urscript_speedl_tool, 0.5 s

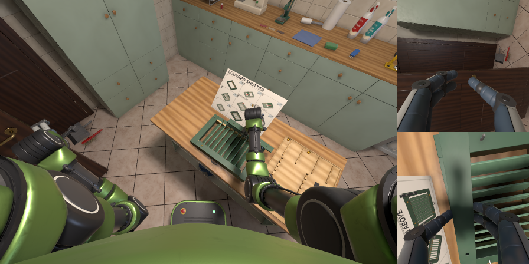R 305 831 471, -4 100 -7, -68 -8 -73, 33, tips 0 -25 145, 12 25 147, -12 25 146. L -583 509 302, -71 26 66, 16 96 -21, 20, tips 0 19 146, 12 -18 147, -12 -18 147. Base. Camera 931, 0 87 49, 100 0 0

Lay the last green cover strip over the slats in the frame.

speedl(in_tool([-0.106, 0.025, 0.047, 0.10, 0.01, -0.07]), a=5) # right
rq_move(218) # right
set_thumb([0.000, 0.000, 0.000]) # right
set_index([0.000, 0.000, 0.000]) # right
set_middle([0.000, 0.000, 0.000]) # right
speedl(in_tool([-0.001, 0.001, 0.002, 0.00, 0.00, 0.00]), a=5) # left
rq_move(215) # left
set_thumb([0.000, 0.000, 0.000]) # left
set_index([0.000, 0.000, 0.000]) # left
set_middle([0.000, 0.000, 0.000]) # left
set_base([0.000, 0.000, 0.000])
